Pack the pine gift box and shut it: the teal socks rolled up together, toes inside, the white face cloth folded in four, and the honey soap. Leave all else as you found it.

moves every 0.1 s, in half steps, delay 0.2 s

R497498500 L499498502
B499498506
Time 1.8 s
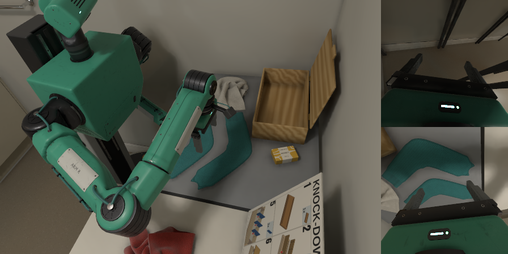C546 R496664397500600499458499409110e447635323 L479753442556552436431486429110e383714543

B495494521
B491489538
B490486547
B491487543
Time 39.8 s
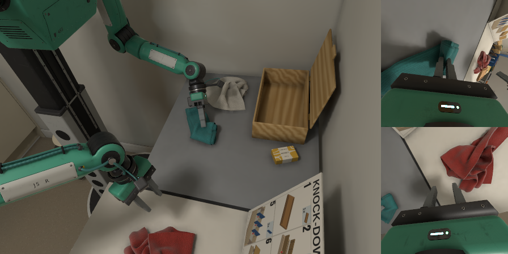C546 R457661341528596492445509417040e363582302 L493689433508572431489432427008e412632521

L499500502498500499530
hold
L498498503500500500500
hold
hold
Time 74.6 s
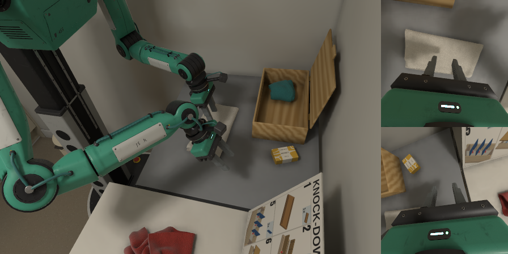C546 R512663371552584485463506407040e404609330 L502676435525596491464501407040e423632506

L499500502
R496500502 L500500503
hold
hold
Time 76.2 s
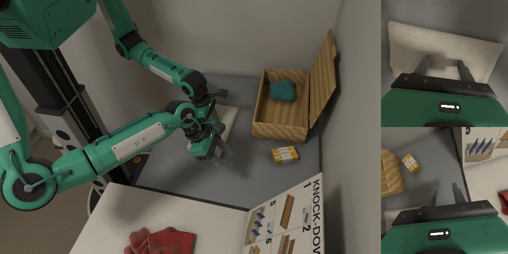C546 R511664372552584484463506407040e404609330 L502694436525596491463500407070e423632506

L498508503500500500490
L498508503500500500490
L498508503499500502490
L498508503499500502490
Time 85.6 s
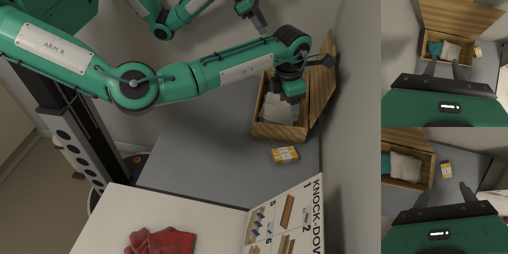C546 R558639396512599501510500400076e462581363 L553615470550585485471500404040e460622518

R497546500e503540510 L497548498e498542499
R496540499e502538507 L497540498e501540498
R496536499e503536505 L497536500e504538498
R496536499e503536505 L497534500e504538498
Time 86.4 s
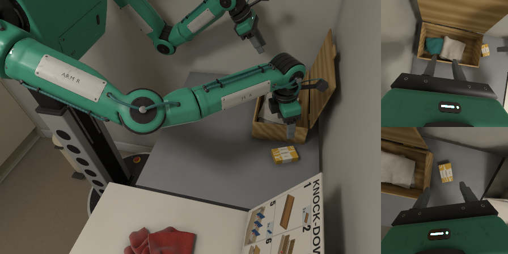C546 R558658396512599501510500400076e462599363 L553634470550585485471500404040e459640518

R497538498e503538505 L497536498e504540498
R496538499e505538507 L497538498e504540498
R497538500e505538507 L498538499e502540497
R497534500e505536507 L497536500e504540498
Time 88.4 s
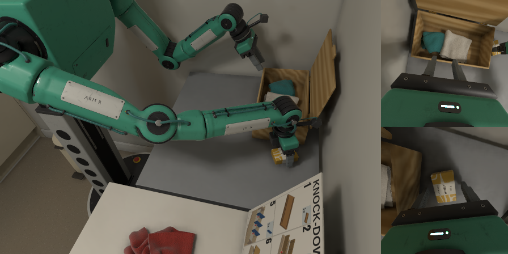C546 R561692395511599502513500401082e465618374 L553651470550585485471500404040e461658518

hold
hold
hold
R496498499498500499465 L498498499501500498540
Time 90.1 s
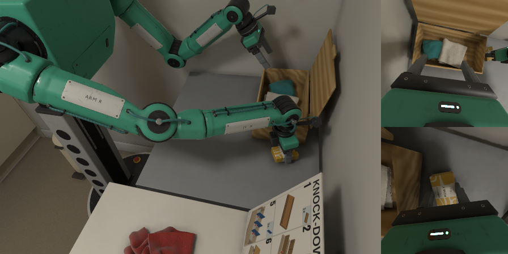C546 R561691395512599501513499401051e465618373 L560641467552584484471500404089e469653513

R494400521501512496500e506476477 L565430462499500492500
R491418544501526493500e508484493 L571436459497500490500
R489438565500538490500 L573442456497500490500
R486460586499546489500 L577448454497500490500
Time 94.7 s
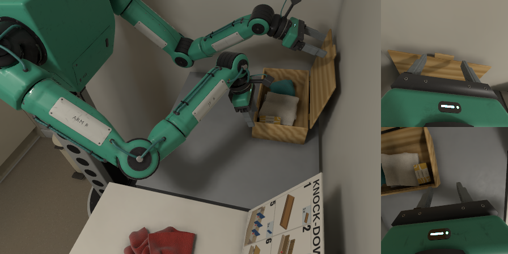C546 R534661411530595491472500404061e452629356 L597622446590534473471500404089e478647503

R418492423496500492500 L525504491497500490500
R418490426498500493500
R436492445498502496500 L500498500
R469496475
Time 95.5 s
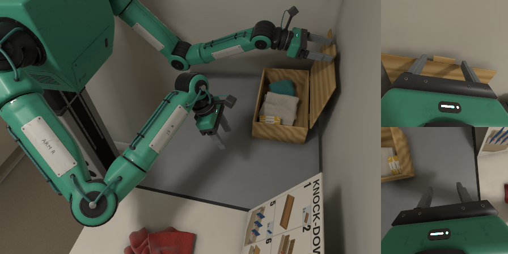C546 R511659390537592489471500404061e429633330 L601625444594521472471500404089e474649502

hold
L496496502
hold
hold
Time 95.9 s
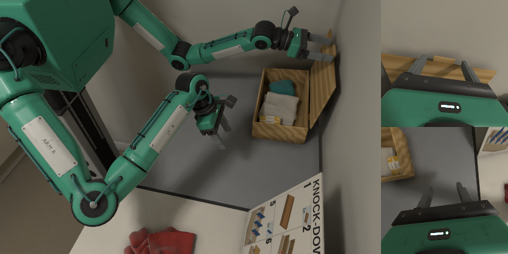C546 R511659390537592489471500404061e430633330 L601625444594521472471500404089e474649502

hold
L510498497
L521500493500498500500
L517500495
hold
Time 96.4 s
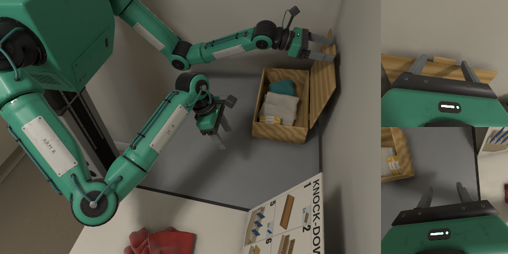C546 R511659390537592489471500404061e430633330 L602625444594521472471500404089e475649501

hold
hold
hold
hold
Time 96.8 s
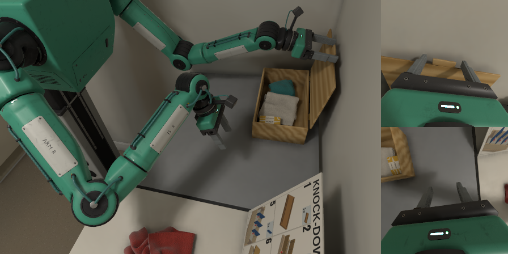C546 R511659390537592489471500404061e430633330 L605625443594521472472500404089e476648500

hold
L500498503
hold
L499498502
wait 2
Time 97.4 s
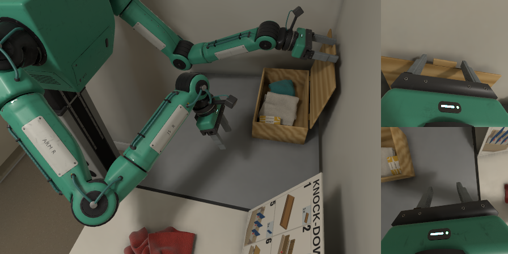C546 R511659390537592489471500404061e430633330 L605625444594521472472500404089e476648500

L497498500500500500462
hold
hold
hold
hold
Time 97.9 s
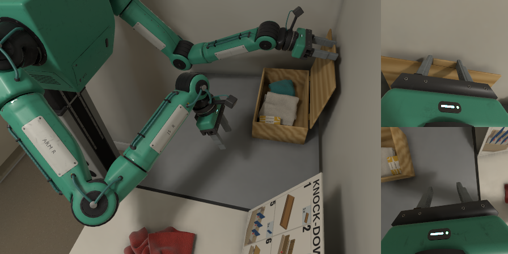C546 R511659390537592489471500404061e430633330 L605626444594521472472500404059e476648500

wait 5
L493496502
L488496503
L467494510500500503500
L437494519502500507500
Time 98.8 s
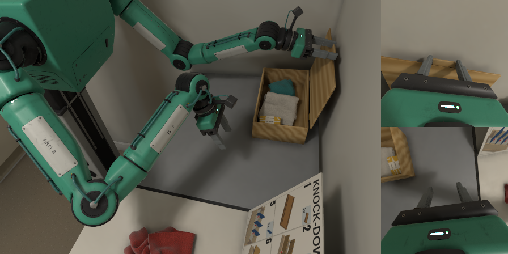C546 R511659390537592489471500404061e430633330 L604625444594521472472500404060e476648500

L416496526503500510500
L411504526503500510500
L411512526503500510500
L412520525503500510500
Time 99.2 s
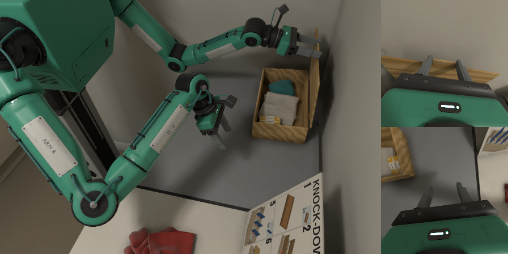C546 R511659390537592489471500404061e430633330 L591625448593525473472500404060e470653504

L413528526503500510500e447528535
L417536524503500510500
L420544524503500510500
L426554523503500512500
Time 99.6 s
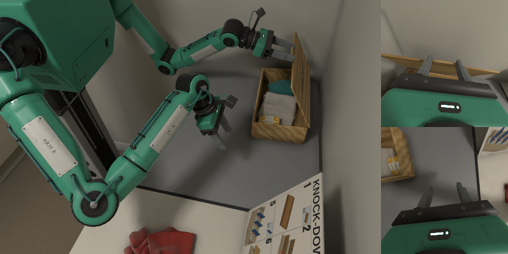C546 R511659390537592489471500404061e430633330 L573630453591531473472500404060e458660511

L433562521503500512500
L440568519503500510500
L446576516503500510500
L453582514503500510500
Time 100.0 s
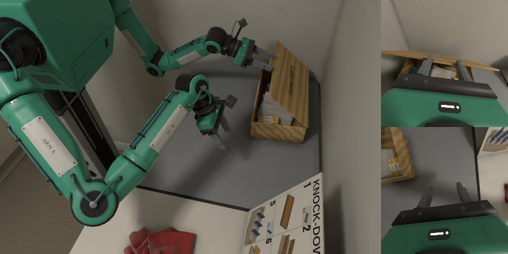C546 R511659390537592489471500404061e430633330 L558642458589538474472501404060e444665517

L460584512503500510500
L470586509501500511500
L478578506503500510500
L486564505501500508500
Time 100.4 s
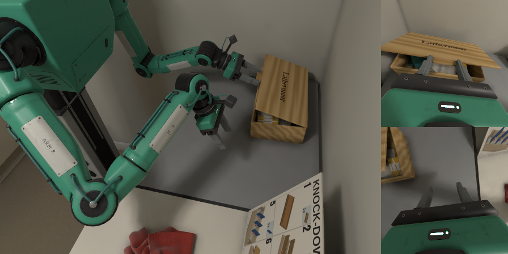C546 R511659390537592489471500404061e430633330 L549657460587543475472501404060e430668522

L490548503501500506500
L493538502501500506500
L494530501
hold
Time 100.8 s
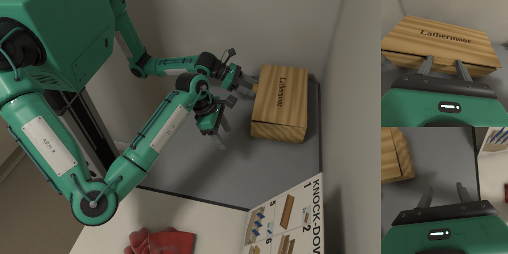C546 R511659390537592489471500404061e430633330 L546671461584548475472501404060e424669523

hold
hold
L496506502500500503525
hold
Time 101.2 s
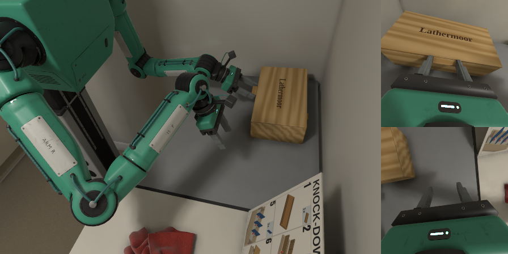C546 R511659390537592489471500404061e430633330 L546674461584549476472501404060e423669522

hold
hold
hold
hold
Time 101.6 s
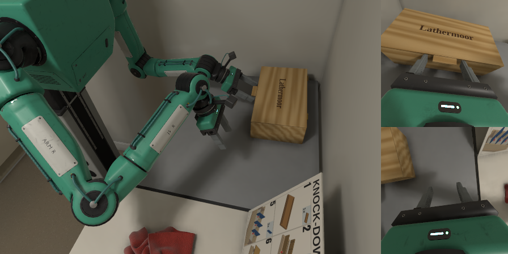C546 R511659390537592489471500404061e430633330 L546675461583550476472500404085e423669523

L497496500
L488490503
L474480507
L453462514
L437450519
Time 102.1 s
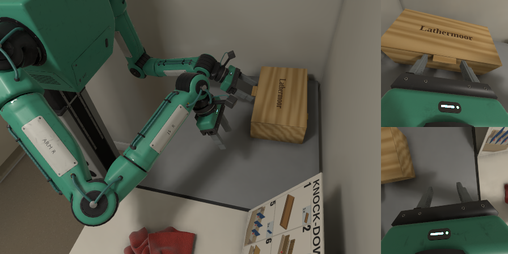C546 R511659390537592489471500404061e430633330 L544674462583550476472500404085e422669523

L430442521e462494529
L433446521
L457466512
hold
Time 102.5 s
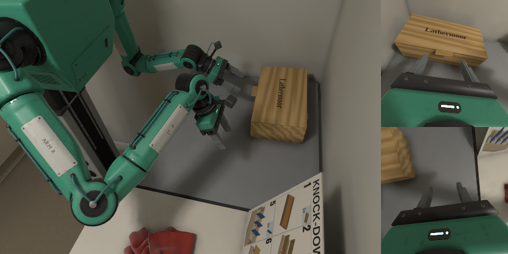C546 R511659390537592489471500404061e430633330 L532664465583550476472500404085e414668527

L500498500
hold
hold
hold
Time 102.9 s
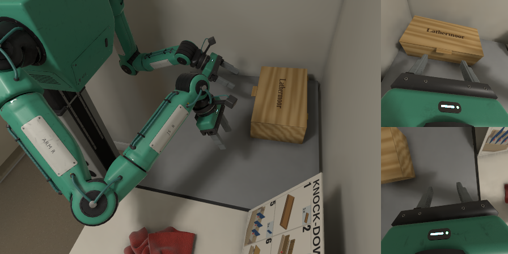C546 R511659390537592489471500404061e430633330 L528661466583550476472500404085e411668529

hold
hold
hold
hold
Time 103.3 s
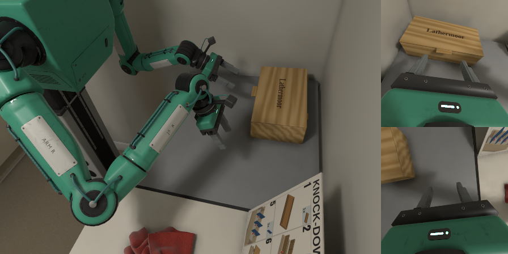C546 R511659390537592489471500404061e430633330 L528661466583550476472500404085e411668529

hold
hold
hold
hold
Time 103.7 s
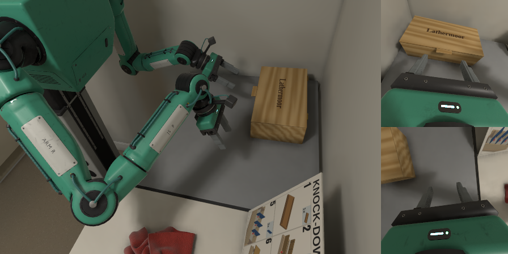C546 R511659390537592489471500404061e430633330 L528661466583550476472500404085e411668529

hold
hold
hold
hold
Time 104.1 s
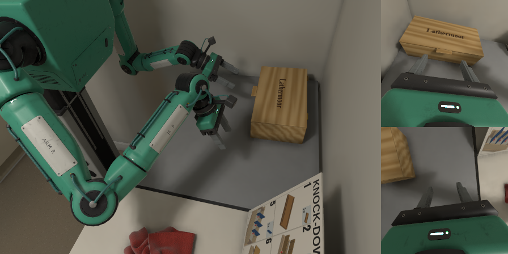C546 R511659390537592489471500404061e430633330 L528661466583550476472500404085e411668529

done
